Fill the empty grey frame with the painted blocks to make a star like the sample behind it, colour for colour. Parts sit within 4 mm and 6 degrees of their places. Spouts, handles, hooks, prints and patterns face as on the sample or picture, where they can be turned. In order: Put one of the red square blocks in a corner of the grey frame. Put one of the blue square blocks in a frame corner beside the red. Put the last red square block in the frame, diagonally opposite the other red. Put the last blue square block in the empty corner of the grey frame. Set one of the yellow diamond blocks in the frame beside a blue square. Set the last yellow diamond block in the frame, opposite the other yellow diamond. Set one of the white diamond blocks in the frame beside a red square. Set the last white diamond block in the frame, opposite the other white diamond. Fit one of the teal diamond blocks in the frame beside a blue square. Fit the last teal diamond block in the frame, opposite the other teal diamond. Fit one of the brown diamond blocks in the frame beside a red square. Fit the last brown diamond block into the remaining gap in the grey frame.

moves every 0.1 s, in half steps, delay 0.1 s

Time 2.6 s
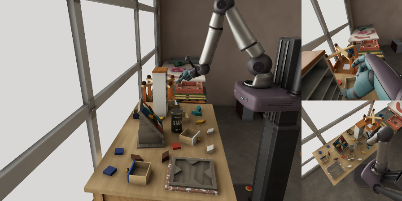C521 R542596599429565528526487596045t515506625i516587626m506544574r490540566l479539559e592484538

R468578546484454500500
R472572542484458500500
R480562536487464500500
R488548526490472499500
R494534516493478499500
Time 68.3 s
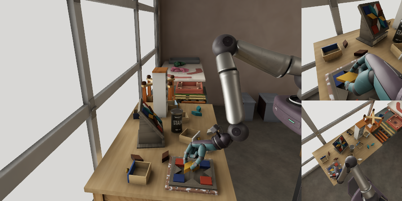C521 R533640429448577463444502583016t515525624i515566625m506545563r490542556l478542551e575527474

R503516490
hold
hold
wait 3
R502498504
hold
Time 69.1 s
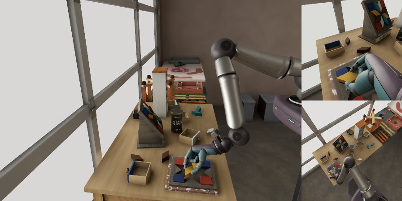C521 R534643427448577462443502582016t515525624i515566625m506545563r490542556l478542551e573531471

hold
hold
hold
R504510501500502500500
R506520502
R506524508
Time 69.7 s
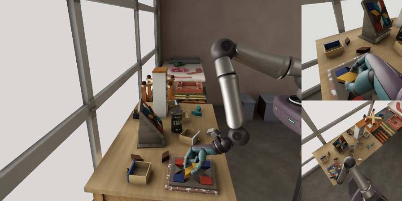C521 R534643427448577462443502582016t515525624i515566625m506545563r490542556l478542551e573531471

R504518511
R504514511
R502514507501500498500
R502514501503500497500
R498510496507500495500
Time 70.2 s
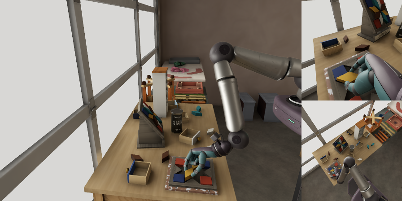C521 R534647429448577463443502582016t515525624i515566625m506545563r490542556l478542551e572535472

R497506495507500495500
R497502492507500495500
R497500495
R498498496
R500498500
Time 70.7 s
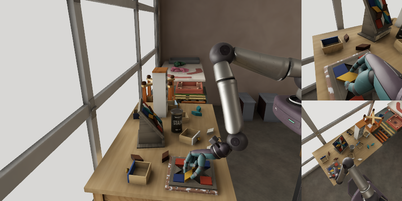C521 R533649427451580466443500582016t515525624i515566625m506545563r490542556l478542551e572535469

hold
hold
R502500501t501506499i501494499
R502502501t501500500i500499500
Rt500498500i500502500
R502502501t500496500i500504500
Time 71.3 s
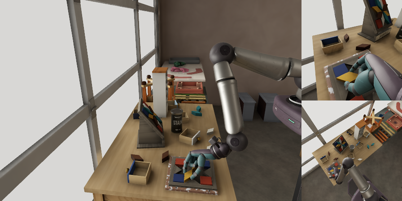C521 R533649427451580466443500582017t515524624i515567626m506545563r490542556l478542551e572535469

Rt499490500i500511500m500499503r500499502l500499501
R502498501t499485500i500514500m500499507r501497503l501498505
R502488501t499484500i500510500m500498507r500498506l500499503
R503478503t499488499m500500507r500499504l501499505
R503466508500500503500t500498500m500500505r500500503l501499504
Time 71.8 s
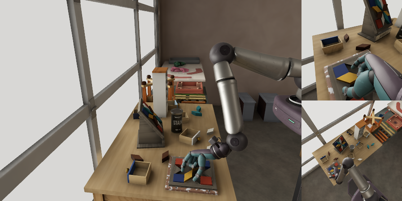C521 R533649427451580466443500582039t515508624i515581626m506543570r490540561l478540555e572535469

R506460521499500504500t500504500r500500502
R511466549495500509500t500506501r500500502l500499502e521476547
R515476578492500512500t500504500m500500501r500500502e527486573
R520488609490500512500r500500502l500500501
R523492627490498512500r500500502
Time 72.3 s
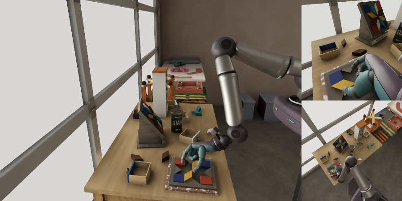C521 R534643435447577464443499582036t515511624i515582626m506543574r490540564l478539559e575530474

R526488636491498511500
R529484638494500510500
R533478636495500509500
R535474635
R542472633497502503500
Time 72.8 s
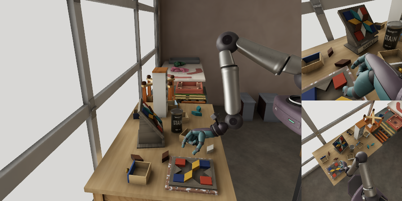C521 R539639462442571460443500582036t515512624i515582626m506543574r490540566l478539559e585526494

R547474632
R557478630499504502500
R565484624
R575490619500504500500
R584496614
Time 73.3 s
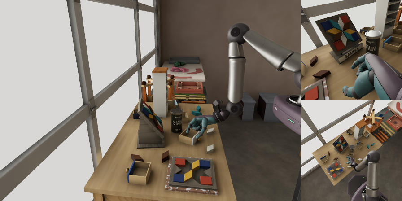C521 R549635488440570460444500583036t515512624i515582626m506543574r490540566l478539559e602518508

R591500609501506498500
R595504605503506497500
R600508598502508494500
R603510595502510494500
R606510591504512493500
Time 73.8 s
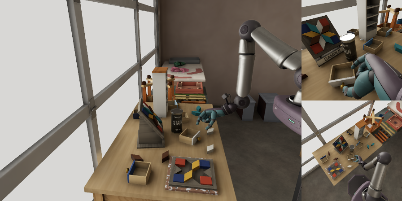C521 R567636509440572463448500585036t515512624i515582626m506543574r490540566l478539559e619515518

R606512585504512493500
R597514575505512491500
R581518562505512491500
R554520541505510494500
R532522524503508497500
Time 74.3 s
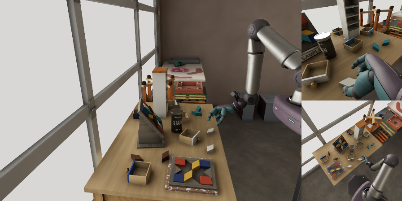C521 R586639525442576470455500589036t515512624i515582626m506543574r490540566l478539559e631515523

R514518512
hold
R502504501501502498500
R501500498
hold
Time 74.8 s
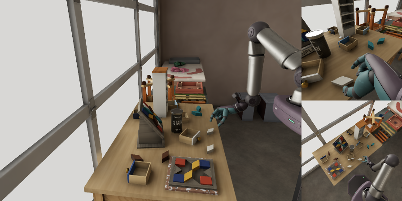C521 R588642528442576473457500590036t515512624i515582626m506543574r490540566l478539559e633518525

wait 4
R500498497
R498498496
hold
hold
hold
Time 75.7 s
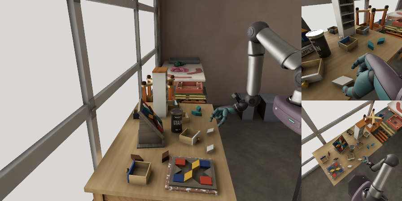C521 R588642527442577473458500591036t515512624i515582626m506543574r490540566l478539559e632517525

R491516492t500505500i500495500
R480534486500502500500
R470548482i500495500
R467550483499502502500t500504500i500494500
R473542485t500504500i500494500
R481530489500502500500i500494500
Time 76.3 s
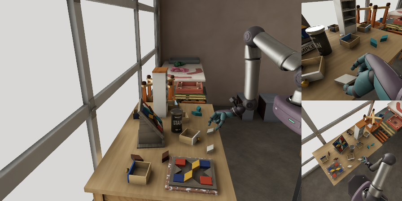C521 R584648525442577473458500591028t515517624i515576626m506543574r490540566l478539559e628524526

R491516492t500504500i500494500
Rt500504500i500494500
R500502497t500504500i500494500
Rt500504500i500494500
Rt500501500i500498499
